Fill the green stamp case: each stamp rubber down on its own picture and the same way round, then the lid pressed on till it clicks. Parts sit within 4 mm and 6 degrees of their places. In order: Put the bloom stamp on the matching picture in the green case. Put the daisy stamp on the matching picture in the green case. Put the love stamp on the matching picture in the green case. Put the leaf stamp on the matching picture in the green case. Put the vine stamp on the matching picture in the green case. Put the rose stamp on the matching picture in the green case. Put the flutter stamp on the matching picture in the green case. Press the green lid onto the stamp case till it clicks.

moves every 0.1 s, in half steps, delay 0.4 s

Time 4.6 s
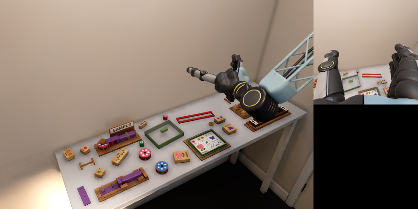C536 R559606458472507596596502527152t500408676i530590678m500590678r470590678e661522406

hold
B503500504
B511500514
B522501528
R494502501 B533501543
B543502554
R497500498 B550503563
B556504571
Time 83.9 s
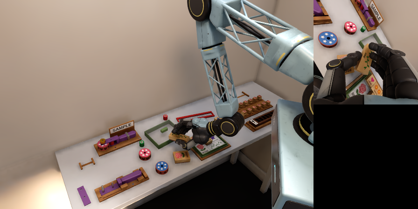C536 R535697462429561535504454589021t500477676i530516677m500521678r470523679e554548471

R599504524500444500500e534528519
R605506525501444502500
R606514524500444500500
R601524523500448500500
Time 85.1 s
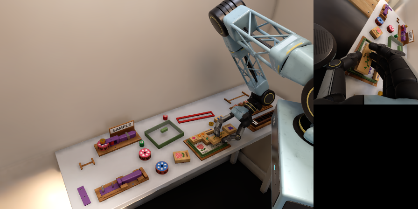C536 R583706470430561463431454556021t500477676i530516677m500521678r470523679e572567482

hold
hold
R500500500501500502500r500495499
hold
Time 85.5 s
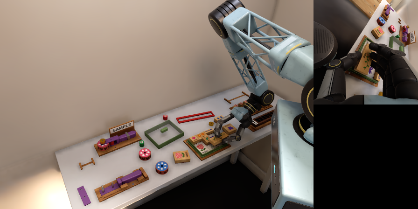C536 R583706470430561463431454556023t500476676i530517677m500522679r470522678e572567482

hold
hold
R497500499501500502500
R497502499500500504500
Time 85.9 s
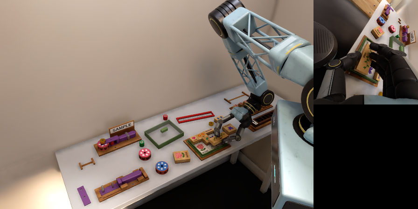C536 R583706470429561464431453556022t500475676i530519677m500521678r470523678e572567482

R497504499500500507500
R497504499498500508500
R497504499500500507500
R497504499500500507500
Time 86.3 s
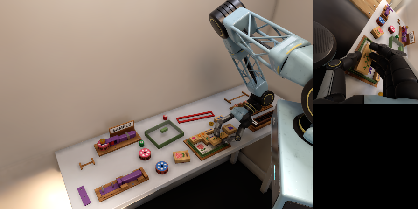C536 R583706470428560464432452556022t500476676i530519677m500520678r470523679e573567482

R497506499
R497506499
R500508500
R500508500
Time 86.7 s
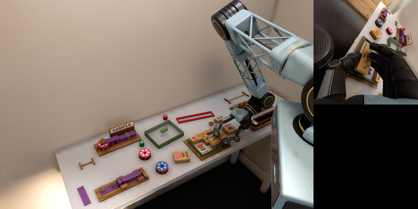C536 R582707470426556463434449556022t500476676i530519677m500520678r470523679e576570483

R500508500
R500508500
R500510500
R500512500
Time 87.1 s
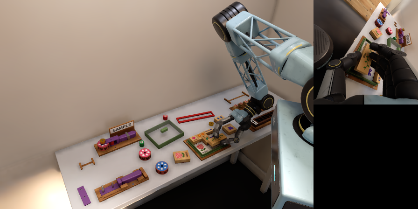C536 R582708470425555463435449556022t500476676i530519677m500520678r470523679e576572483

R498512501
R498512501
R501510502
R503508501
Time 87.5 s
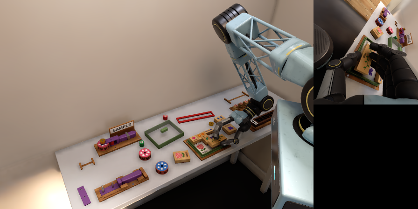C536 R582711470425555463435449556022t500476676i530519677m500520678r470523679e577573483

R502506499
R501506497
R501508497
R502508499
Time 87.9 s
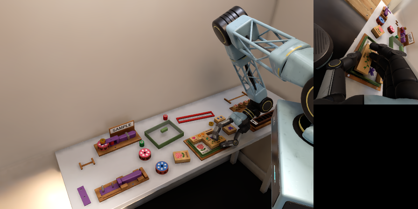C536 R582713471425555463435449556022t500476676i530519677m500520678r470523679e577575484

R500508500
R500500500t500504499i500499500m500498499r500493498
hold
hold
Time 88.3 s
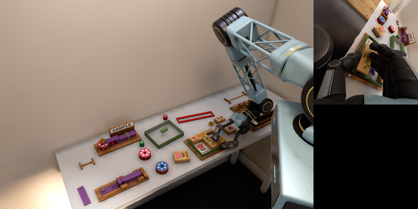C536 R582714470425555463435449556021t500476676i530519677m500521678r470523679e578577484

Rm500499500
hold
hold
R498500501t500503499r500494498
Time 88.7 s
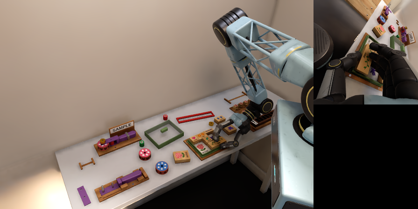C536 R582714470425555463435449556020t500476676i530518677m500520677r470523679e578577484

Rt500501500r500498500
Rt500499500m500501500r500501500
Ri500501500
Rt500499500i500502500m500502500r500501500
Rt500498500m500502500r500501500
Rt500496500i500504500m500504500r500503500
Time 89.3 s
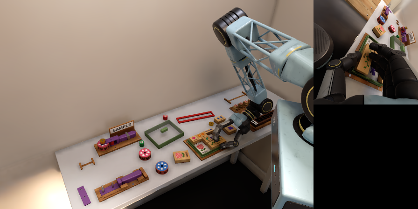C536 R582714470425555463435449556021t500475676i530518677m500520677r470524679e577576484

Rt500492500i500508500m500507500r500507499
Rt500492499i500508500r500505499
Rt500493500i500506501m500505501r500502500
R500496500t500497500
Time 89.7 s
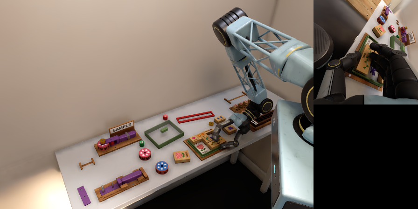C536 R582714471425555463435449556026t500473676i530521677m500523677r470526679e577576484

R500474500t500501501i500502501r500499500
R496450498t500499500i500504500m500504500r500502499
R475430489497508499500t500496500i500507500m500507500r500506500
R448426477494516497500t500492500i500510500m500510500r500509500
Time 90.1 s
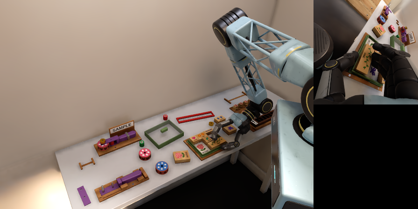C536 R582713471425555463435449556039t500466676i530528678m500528678r470530679e577576484

R418442466491524496500t500490500i500511500m500511500r500511500
R403464459491526496500t500490500i500510500m500510500r500510500
R395484454489528497500t500492500i500507500r500507500
R393494455489528497500
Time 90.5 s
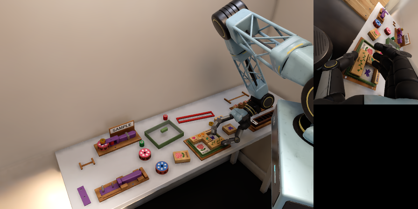C536 R577702469424555466438450560048t500464676i530534678m500534678r470534678e573564482

R392502453488528495500
R396506456489528497500
R403516459492524498500
R415526464492520498500e456516479
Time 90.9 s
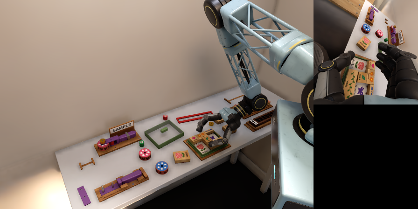C536 R557697460420555477449457575066t500454676i530544678m500544678r470544678e563555477

R438532473495516499500
R465534483496512500500
R489522493
hold
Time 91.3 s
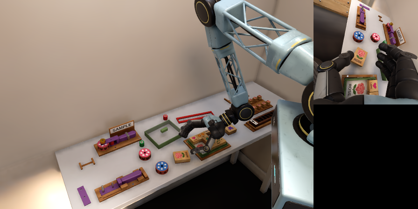C536 R537700452418556487462464585067t500453676i530544678m500544678r470544678e554554472

R500500500
hold
R501500502
hold
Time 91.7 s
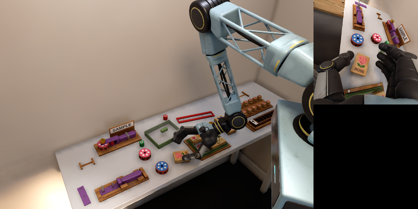C536 R533704450417555490467465588068t500453676i530544678m500544678r470544678e552559472

hold
hold
R498520501t500501500i500499500m500499500r500499500
R497540499t500505500i500498500m500498500r500498500
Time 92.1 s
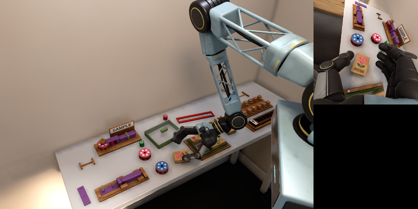C536 R533704450417555490466465588068t500453676i530544678m500544678r470544678e552559472

R497550499499500498500t500501500i500499500m500499500r500499500
R500546500t500504500i500498500m500498500r500498500
R500534500t500499500i500499500m500499500r500499500
R501524497
R500510500t500499500
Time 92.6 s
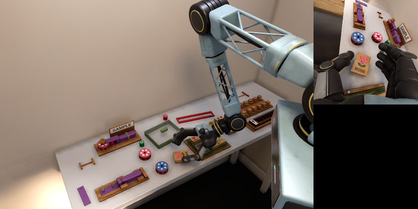C536 R532711450417556490466466588064t500456676i530543678m500543678r470543678e552565472

hold
hold
Rt500504500i500496500m500496500r500496500
Rt500507500i500493500m500493500r500493500
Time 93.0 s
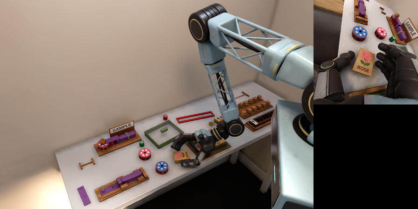C536 R532716450418556490466466588064t500455676i530543678m500542678r470542678e552570473

Rt500510500i500490500m500490500r500490500
Rt500512500i500489500m500489500r500489500
Rt500503499i500498499m500498499r500498499
Rt500503499i500500499m500499499r500499499
Rt500505498i500500499m500500499r500496498
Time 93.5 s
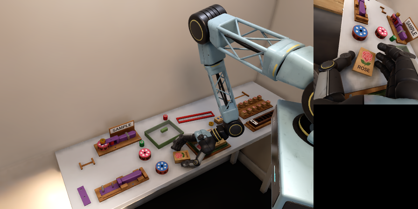C536 R532716450418556490466466588053t500461676i530537678m500537678r470536678e552570473

Rt500506498
Rt500507499i500497500m500497500r500494500
Rt500506499i500497500r500494499
Rr500493499
